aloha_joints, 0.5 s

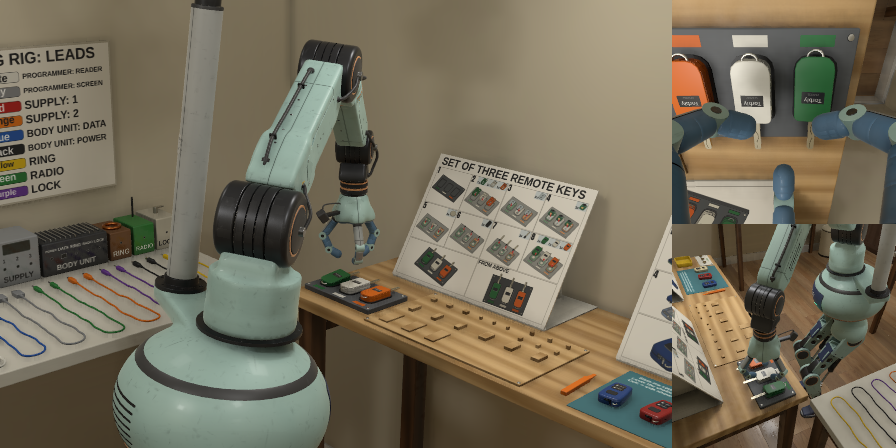R joints -51 50 77 -7 49 -22, 363 475 65, 0 0 -100, 21 98 0, 47, tips 0 -32 133, 27 16 133, -27 16 133. Torso joints 287. Base. Camera -509 -1327 770, 40 87 -30, 91 -41 2
[-0.891, 0.868, 1.345, -0.128, 0.852, -0.392, 0.33, 0.000, -0.032, 0.133, 0.027, 0.016, 0.133, -0.027, 0.016, 0.133, 0.287, 0.000, 0.000, 0.000]

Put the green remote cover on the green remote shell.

[-0.936, 0.937, 1.315, -0.140, 0.818, -0.352, 0.33, 0.000, -0.032, 0.133, 0.027, 0.016, 0.133, -0.027, 0.015, 0.133, 0.287, 0.000, 0.000, 0.000]
